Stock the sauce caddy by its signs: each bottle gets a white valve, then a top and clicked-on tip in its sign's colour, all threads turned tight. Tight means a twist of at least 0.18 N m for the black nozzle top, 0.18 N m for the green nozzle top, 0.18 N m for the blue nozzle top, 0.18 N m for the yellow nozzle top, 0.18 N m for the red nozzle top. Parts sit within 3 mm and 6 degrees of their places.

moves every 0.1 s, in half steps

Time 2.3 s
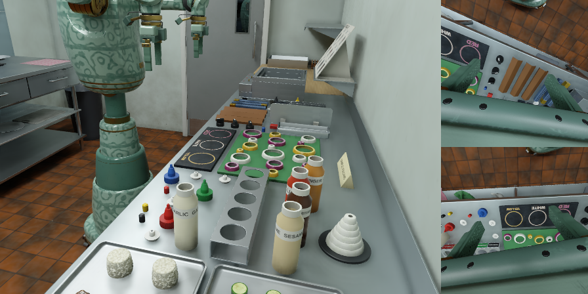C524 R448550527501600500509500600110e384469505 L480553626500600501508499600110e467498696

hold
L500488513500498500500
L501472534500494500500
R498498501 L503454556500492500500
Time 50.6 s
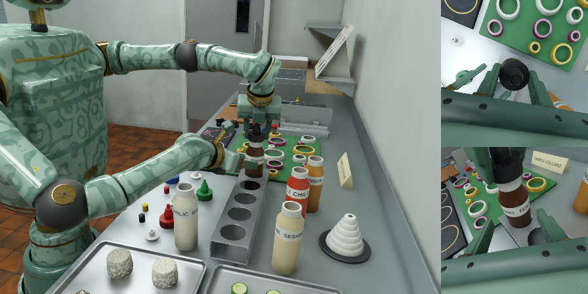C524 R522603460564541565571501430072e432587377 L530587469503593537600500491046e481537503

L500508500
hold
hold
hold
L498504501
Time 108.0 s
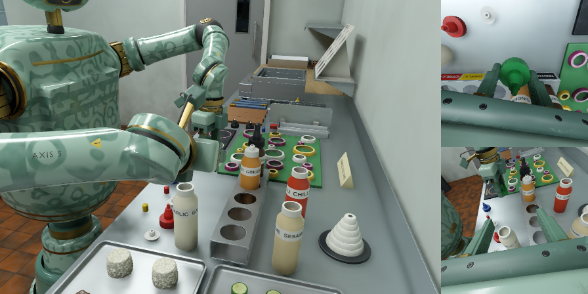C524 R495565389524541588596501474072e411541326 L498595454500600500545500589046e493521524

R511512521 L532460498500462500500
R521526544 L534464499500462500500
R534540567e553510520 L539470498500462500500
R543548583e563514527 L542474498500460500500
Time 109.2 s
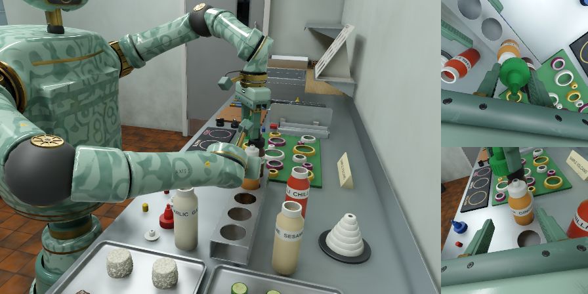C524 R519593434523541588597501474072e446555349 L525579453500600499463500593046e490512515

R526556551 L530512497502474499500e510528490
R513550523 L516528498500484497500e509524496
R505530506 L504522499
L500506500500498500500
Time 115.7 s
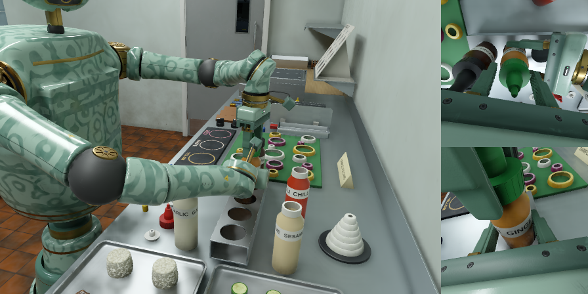C524 R526609452524541588596500474052e454566367 L526591451500600500460500408057e497551515

L498498501501392502500
L498498501500390500500
L498498501500392500500
L497498500500392500500
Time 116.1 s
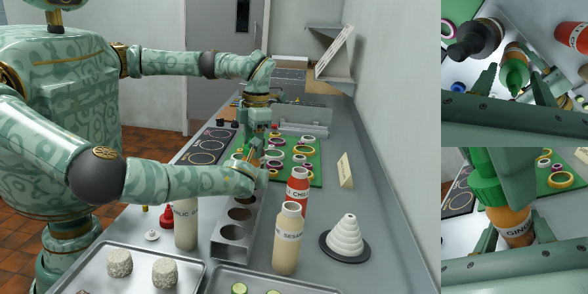C524 R526609452524541588596500474052e454566367 L526591451500600500537500407057e497544517

L499498498500392500500
L500498500501392502500
L498500501501392502500
L498500501500392500500
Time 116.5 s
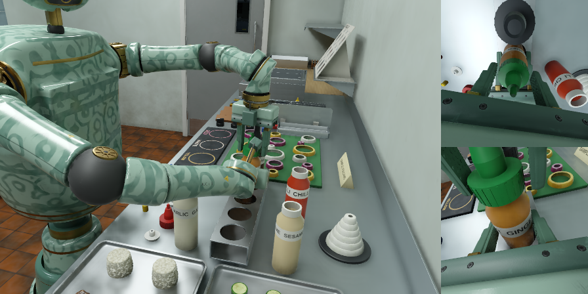C524 R526609452524541588596500474052e454566367 L526591451500600500592500461057e497538516

L497498500500392500500
L498498501500394500500
L498498501500392500500
L497498500498392501500
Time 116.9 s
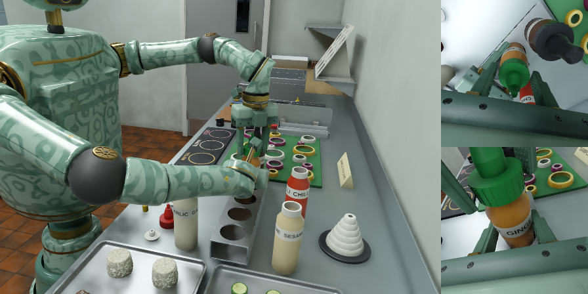C524 R526609452524541588596500474052e454566367 L526591451500600500592500539057e496532516

L499498498498392501500
L500498500501392502500
L498498501501392502500
L498500501500392500500
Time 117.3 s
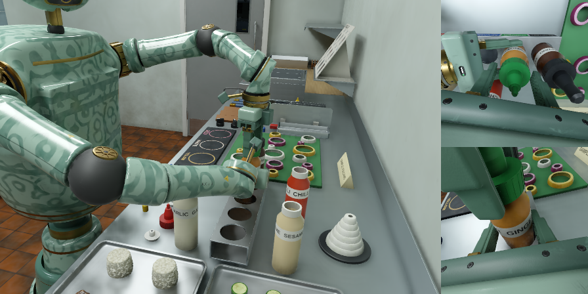C524 R526609452524541588596500474052e454566367 L526591451500600500538500593057e495526515

L498500501500398500500
L497498500500436500500
hold
hold
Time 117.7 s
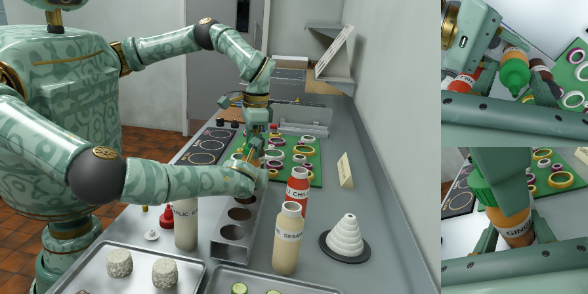C524 R526609452524541588596500474052e454566367 L525591451500600500490500599057e494522514

L498498501500500500483
hold
hold
hold
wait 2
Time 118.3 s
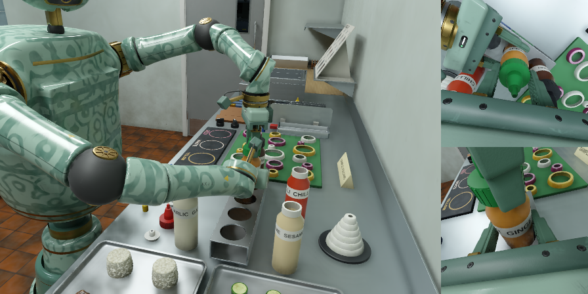C524 R526609452524541588596500474052e454566367 L525591451500600500490500599046e494522514

L500500500500544500500
L500500500500588500500
L500500500500606500500e506528511
L498500501499610498500
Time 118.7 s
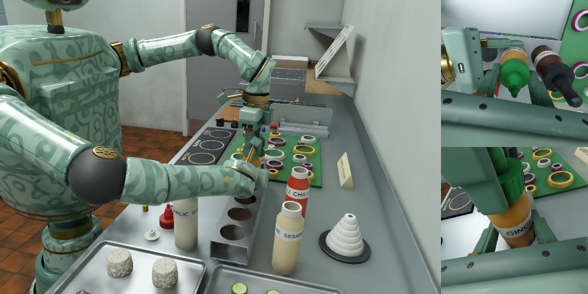C524 R526609452524541588596501473052e454566367 L526591451500600500548500588046e495526515

L498500501499608498500
L498498501500608500500
L500498500500608500500
L499498498499608498500
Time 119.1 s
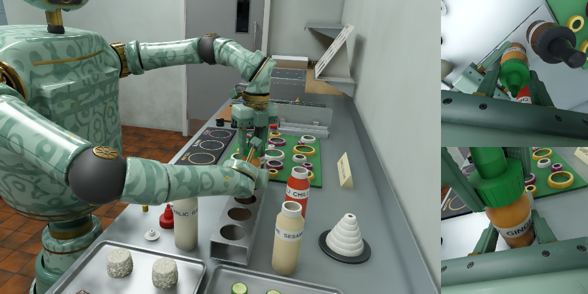C524 R526609452524541588596501473052e454566367 L526591451500600500596501528046e496533516

L499498498499608498500
L498498501499608498500
L498498501499606498500
L498498501499608498500
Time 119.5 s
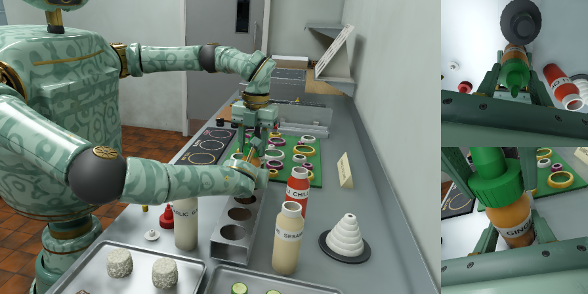C524 R526609452524541588596500473052e454566367 L525591451500600499587500451046e497540517

L500498500500608497500
L500498500500608497500
L499498498499608498500
L497498500499608498500
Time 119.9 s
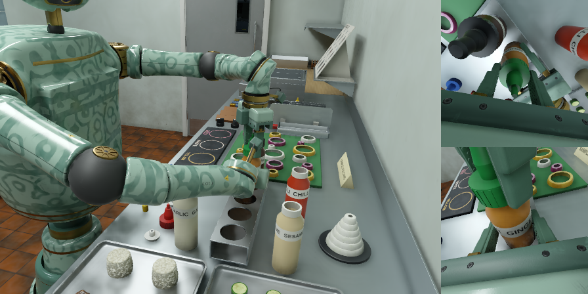C524 R526609452524541588596501473052e454566367 L526592451500600500526500403046e497546516

L497498500499608498500
L500498500499608498500
L500498500500608500500
L498498501499608498500
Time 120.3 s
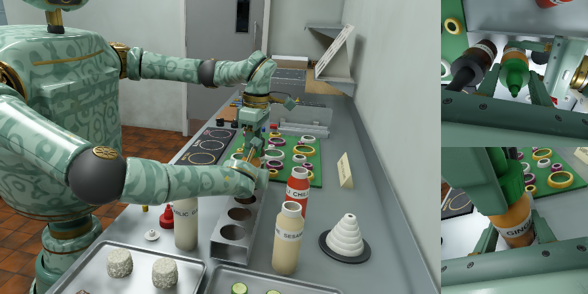C524 R527609452524541588596501473052e454566367 L526592451500600500449500414046e497552515

L498498501499608498500
L498498501499606498500
L500498500499608498500
L500498500500608497500
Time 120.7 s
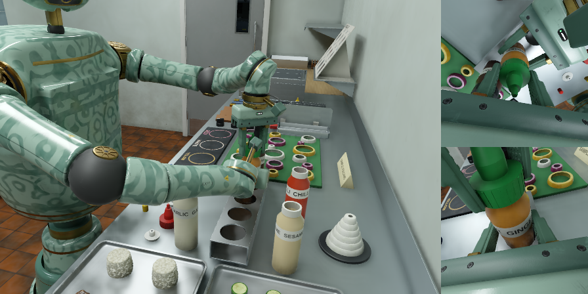C524 R527609452524541588596501473052e454566367 L526592451500600499403499475046e496558513

L498498501500610497500
L498498501499600498511
L498498501500564500500
L499498498500524500500
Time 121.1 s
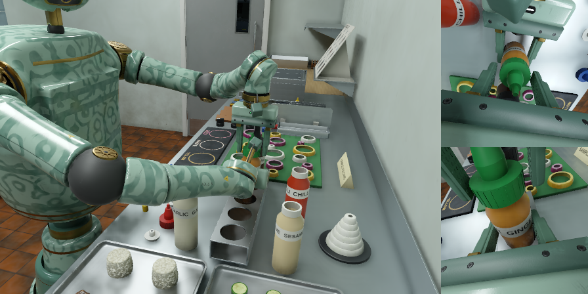C524 R526609452524541588596500474052e454566367 L526592451499600500405500532057e495562511

L499500498
L497500500500492500500
L498498501502458499500
L498498501502420499500e504484509
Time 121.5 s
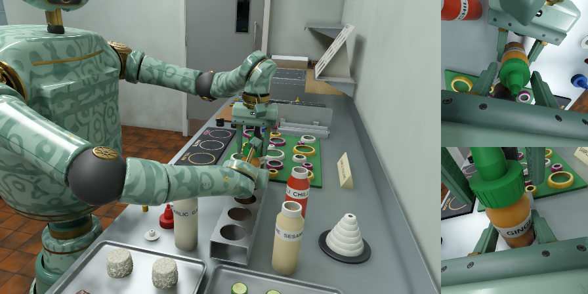C524 R526609452524541588596500474052e454566367 L526592451500600500401500513057e495561511

L498498501500400500500
L497500500498396501500
L499498498500396500500
L500498500501396502500
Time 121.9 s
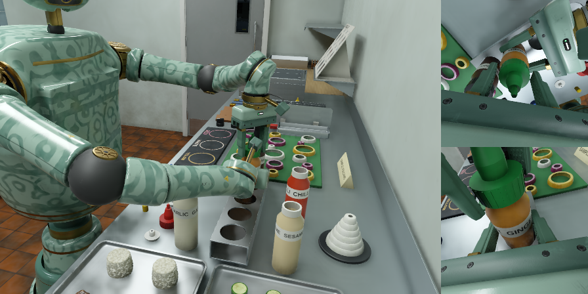C524 R526609452524541588596500474052e454566367 L526592451500600500419500442057e496556514

L498498501501398502500
L497498500500396500500
L497498500500398500500
L498498501500398500500
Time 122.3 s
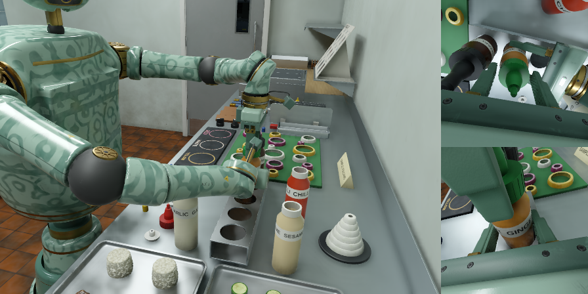C524 R526609452524541588596500474052e454566367 L525592451500600500481500402057e497550515

L498498501500398500500
L500498500500398500500
L500498500500398500500
L498500501501398502500
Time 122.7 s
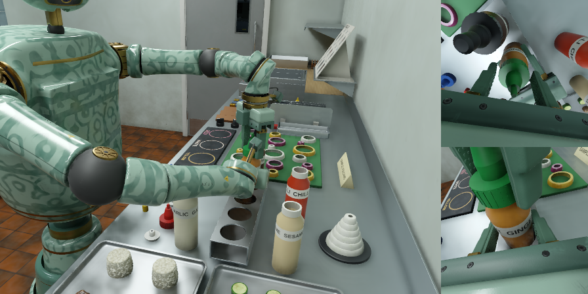C524 R526609452524541588596500474052e454566367 L526592451500600500553500415057e497544517

L497500500500398503500
L499498498498396501500
L500498500500396500500
L498498501501398502500
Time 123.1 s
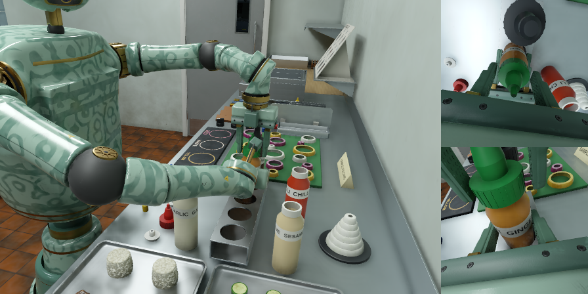C524 R526609452524541588596500474052e454566367 L526592451500600500597500475057e497538517

L498498501501398502500
L498498501500398500500
L497498500500398500500
L497498500500404500500
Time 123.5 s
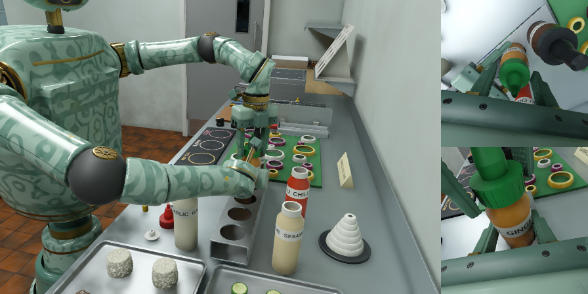C524 R526609452524541588596500474052e454566367 L526592451500600500588500548057e496532516

L500498500500438500500
L498498501500476500500
hold
L497500500500500500483
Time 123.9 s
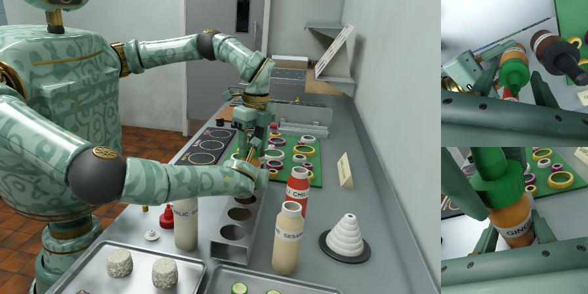C524 R526609452524541588596500474052e454566367 L526592451500600500577500563055e496530516

hold
hold
hold
L498500501500502500493
L498500501500502500504
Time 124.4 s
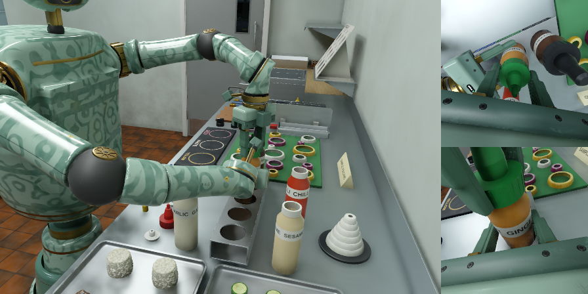C524 R526609452524541588596500473052e454566367 L525592451500600500578500563046e496530516

hold
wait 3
L500500500500542500500
L500500500500584500500
L500500500500602500500
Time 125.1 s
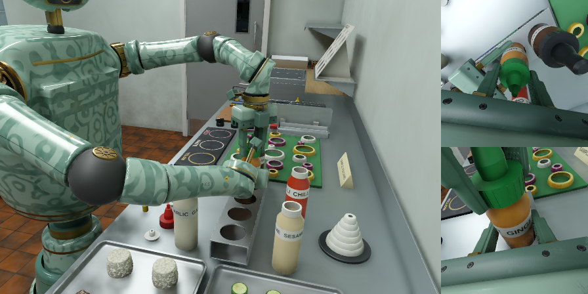C524 R526609452524541588596501473052e454566367 L526592451500600500593500538046e496532516

L498500501500604500500
L498500501500606500500
L498498501499604498500
L500498500500602500500
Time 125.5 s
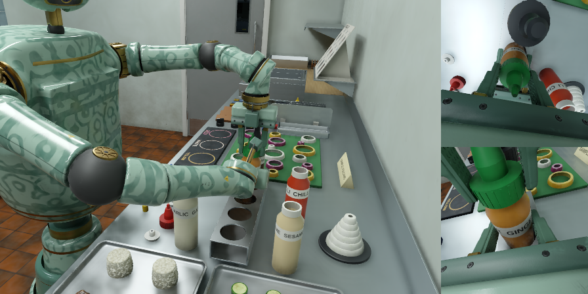C524 R526609452524541588596501473052e454566367 L525592451500600500593500464046e497539517

L500498500500604500500
L500498500499606498500
L498498501499604498500
L498498501499604498500
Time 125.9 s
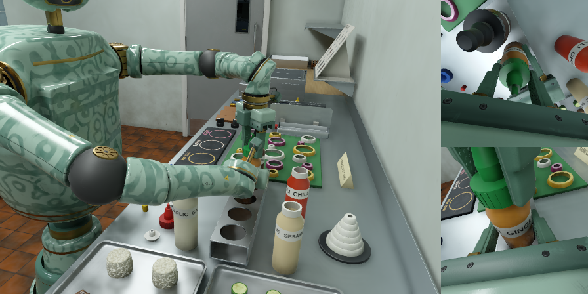C524 R526609452524541588596501473052e454566367 L526592451500600500542500409046e497545517

L498498501499604498500
L499498498502604499500
L499498498502604499500
L497498500499606498500
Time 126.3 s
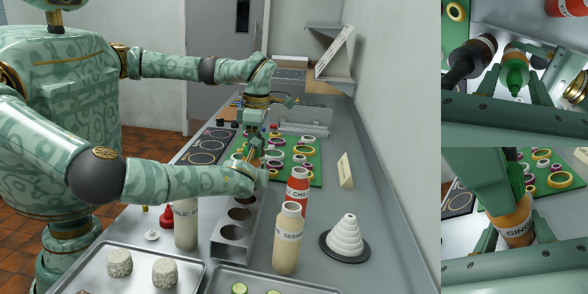C524 R526609452525541588596501473052e454566366 L526592451500600500469500405047e497551515

L498498501497606500500
L498500501499606498490
L498500501500600500504
L497500500500564500500
